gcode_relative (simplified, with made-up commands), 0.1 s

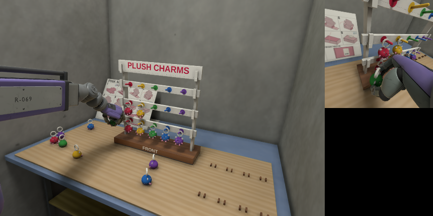R 699 135 150, 30 33 -89, 73 -68 0, 31, tips 15 21 122, 24 67 123, 6 67 123, -8 28 65, -17 31 57. Base. Camera 16 -500 515, 84 46 -30, 49 -87 4

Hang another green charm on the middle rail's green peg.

G91 G1 X-1.0 Y-16.2 Z7.3 A-0.2 B0.1 C-2.8 S16.5
